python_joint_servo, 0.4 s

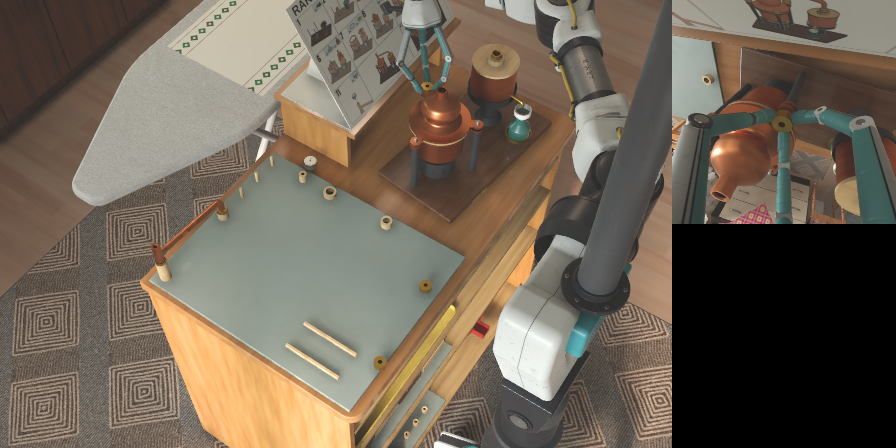R joints 94 55 -105 59 112 -96 116, 544 -521 190, -28 22 -94, -41 -91 -9, 21, tips 0 -18 198, 12 9 197, -15 9 200. Torso joints 439. Base. Camera -146 678 1615, 37 -45 -81, -81 -58 -4
arm.servo_j([1.643, 0.963, -1.839, 1.032, 1.946, -1.675, 2.023])
arm.gripper.move(0.021)
arm.move_thumb(0.000, -0.018, 0.198)
arm.move_index(0.012, 0.009, 0.197)
arm.move_middle(-0.015, 0.009, 0.200)
torso.move(0.439)
base.move(0.000, 0.000, 0.000)

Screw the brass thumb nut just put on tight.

arm.servo_j([1.651, 0.953, -1.872, 1.022, 1.966, -1.665, 2.408])
arm.gripper.move(0.028)
arm.move_thumb(0.000, -0.021, 0.199)
arm.move_index(0.015, 0.011, 0.197)
arm.move_middle(-0.019, 0.010, 0.200)
torso.move(0.441)
